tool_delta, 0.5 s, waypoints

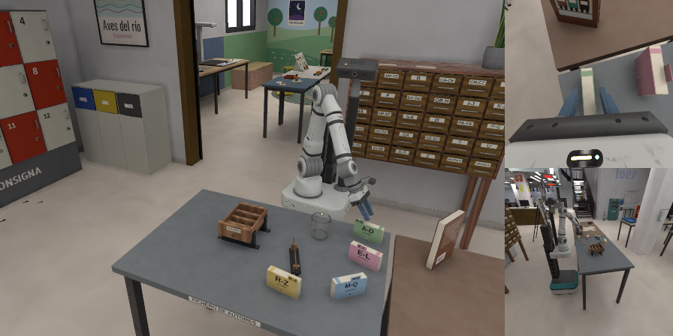R 516 807 1231, 45 83 -34, -59 -1 -81, 40. Base. Camera 926, 0 43 90, 100 -1 0

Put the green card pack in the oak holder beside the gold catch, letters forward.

R478498538501499500494 B500500500
